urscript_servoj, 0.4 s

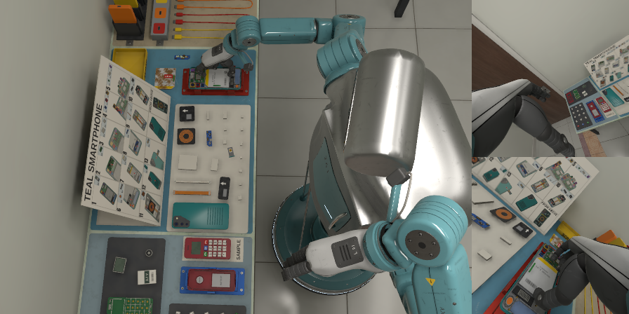R joints -28 35 34 118 45 -63 8, 317 -484 878, 0 8 -100, 97 -26 -2, 44, tips 16 7 120, 15 87 120, 6 44 74. L joints 166 42 -82 97 121 -115 64, 256 198 1483, 0 0 -100, -100 0 0, 96, tips 15 12 123, 21 -106 124, 4 -106 125. Torso joints 363. Base. Camera 387 268 2296, -4 -32 -95, -97 24 -4
servoj([-0.4934, 0.6042, 0.5960, 2.0545, 0.7798, -1.0980, 0.1388]) # right
rq_move(139) # right
set_thumb([0.016, 0.007, 0.120]) # right
set_index([0.015, 0.087, 0.120]) # right
set_middle([0.006, 0.044, 0.074]) # right
servoj([2.8923, 0.7370, -1.4373, 1.6893, 2.1153, -2.0134, 1.1104]) # left
rq_move(0) # left
set_thumb([0.015, 0.012, 0.123]) # left
set_index([0.021, -0.106, 0.124]) # left
set_middle([0.004, -0.106, 0.125]) # left
set_torso([0.363])
set_base([0.000, 0.000, 0.0000])

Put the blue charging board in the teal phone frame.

servoj([-0.4640, 0.6033, 0.5605, 2.1315, 0.7348, -1.1557, 0.2111]) # right
rq_move(194) # right
set_thumb([0.017, 0.021, 0.106]) # right
set_index([0.017, 0.071, 0.108]) # right
